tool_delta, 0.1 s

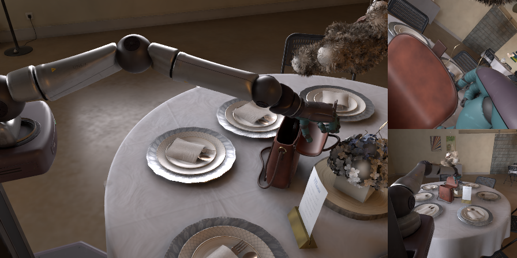R 356 548 767, 37 93 3, 93 -37 6, 40, tips 15 9 125, 15 84 125, 7 44 74, -10 41 66, -22 39 59. Camera 788, 0 57 82, 100 1 0

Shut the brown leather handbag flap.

R504495498500500500499t500500500i500500500m500500500r500500500l500500500
